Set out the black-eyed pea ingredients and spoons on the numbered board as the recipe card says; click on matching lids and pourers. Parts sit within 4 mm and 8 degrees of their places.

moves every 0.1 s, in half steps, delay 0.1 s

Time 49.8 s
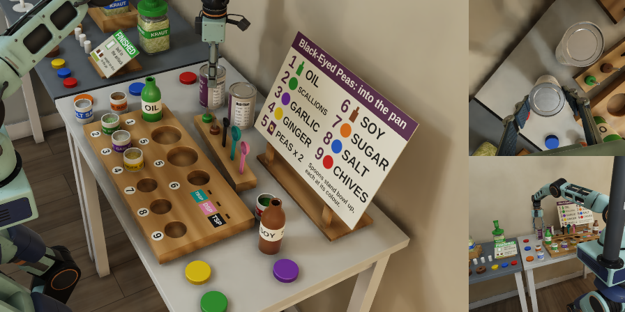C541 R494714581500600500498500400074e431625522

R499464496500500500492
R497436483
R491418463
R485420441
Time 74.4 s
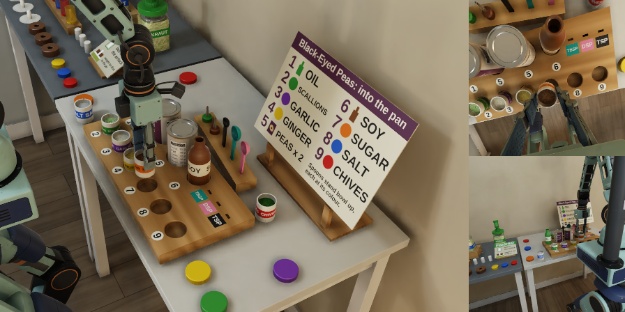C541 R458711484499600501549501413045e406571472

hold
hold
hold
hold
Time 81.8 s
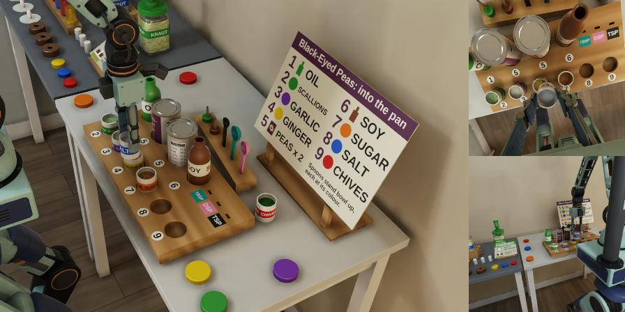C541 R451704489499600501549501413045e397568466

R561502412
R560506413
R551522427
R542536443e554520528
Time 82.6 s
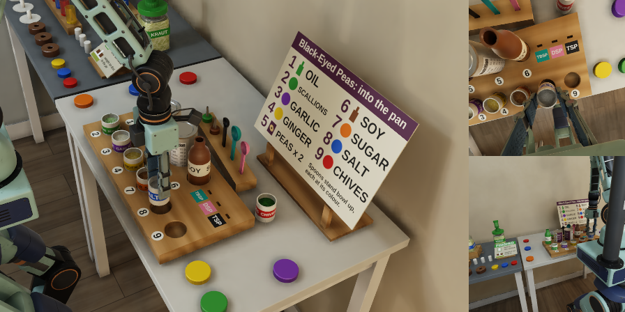C541 R468712465500600500549500413045e413573471

R500500500
hold
hold
R501516501
R501532501
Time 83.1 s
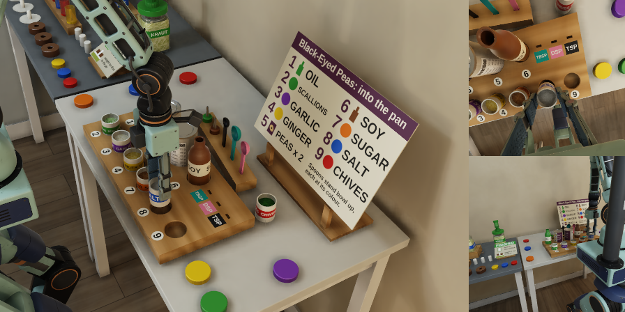C541 R468713465500600500549500413045e414574472

R501532501
R500522500
R500516500
R500516500
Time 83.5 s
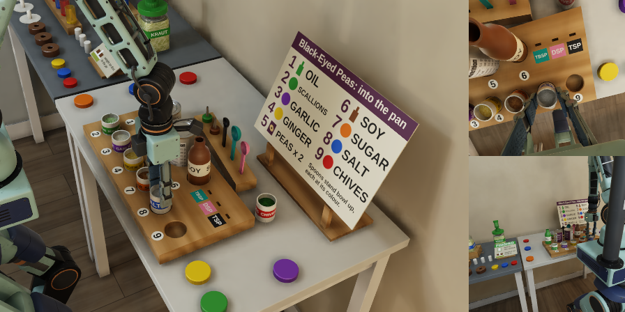C541 R468719465500600500549500413045e419576474

R501514501
R501508501
R500504500
R500504500500500500515
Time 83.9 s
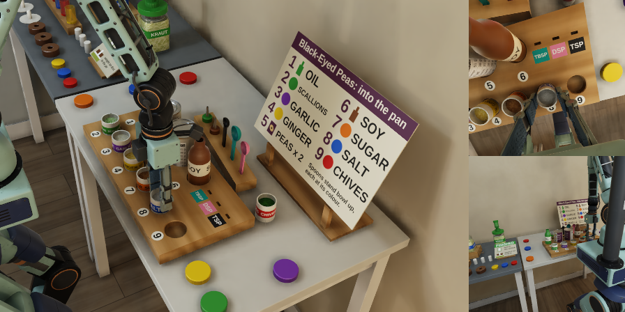C541 R468721466500600500549500413045e421577474

hold
hold
hold
hold
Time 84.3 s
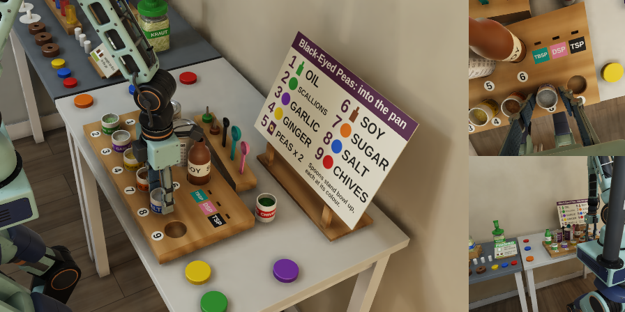C541 R468722466500600500549500413060e421578474

hold
R500482500
R503464500
R514450500
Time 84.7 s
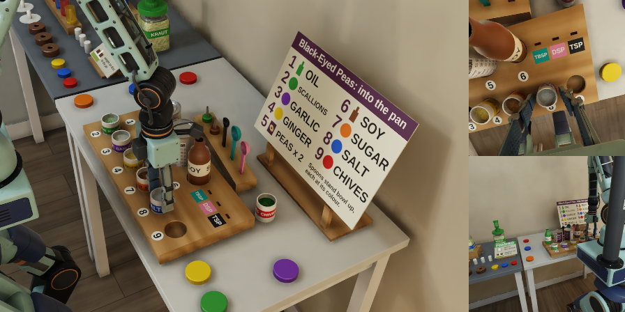C541 R468718466500600500549500413060e418576473

R533450501
R558458504
R582472505
R596482505
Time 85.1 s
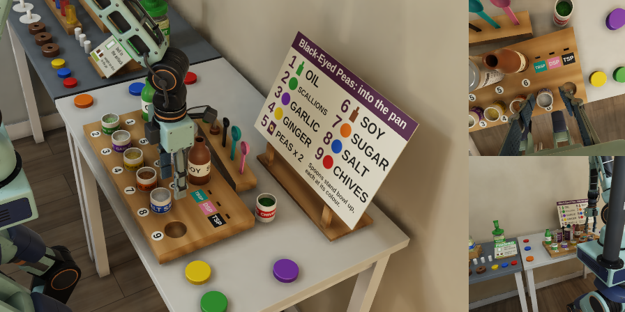C541 R480709466500600500549500413060e419576473

R602490504
R605502504e568546525
R605514504
R603520506
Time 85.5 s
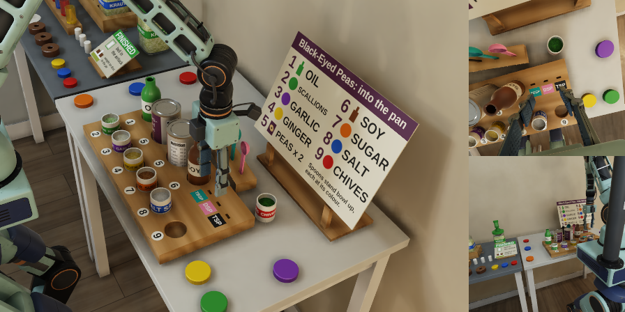C541 R503709467499600500549500413060e434586478

R599520505
R593520505
R583518503
R562514502
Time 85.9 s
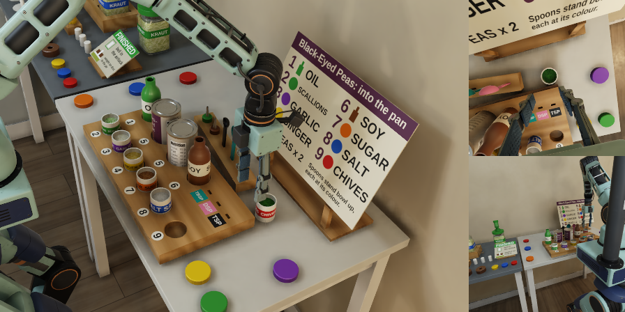C541 R523713468499600500549500413060e448599478

R541508501
R518502501
R506500503
hold
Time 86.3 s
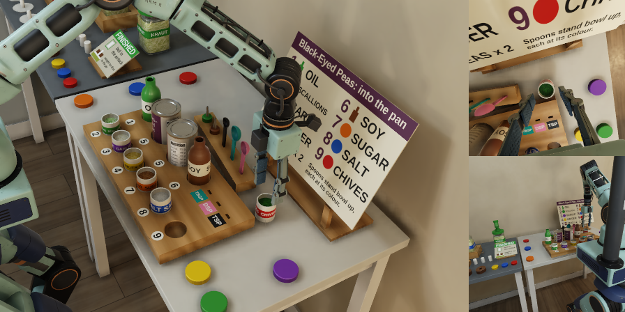C541 R529714469500600500549500413060e451603478

hold
hold
R499520501
R500540503
R501542501
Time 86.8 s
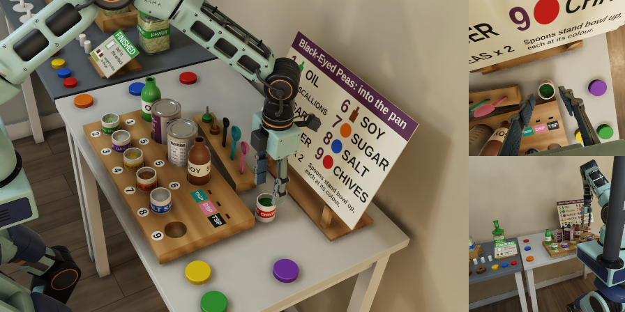C541 R528719469500600500549500413060e452605478

R500530500
R499526499
R500524500500500500481
R501518501
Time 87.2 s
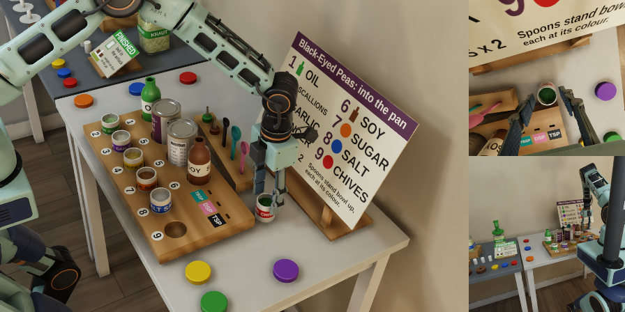C541 R528724469500600500549500413060e454608478

R501510501
R500506500
hold
hold
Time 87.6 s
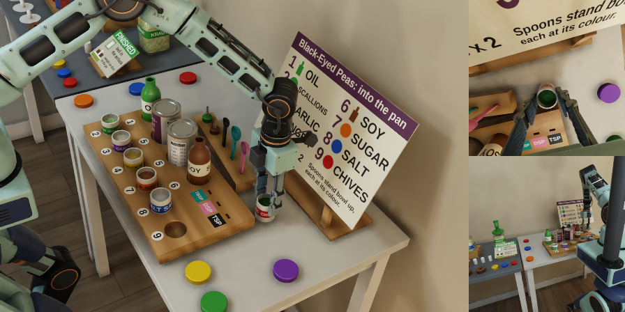C541 R529726469500600500549500413045e455609478

R499484499e493492504
R494462497e483478503
R483440495e473462499
R469434486e463450495
R443454478e455442492
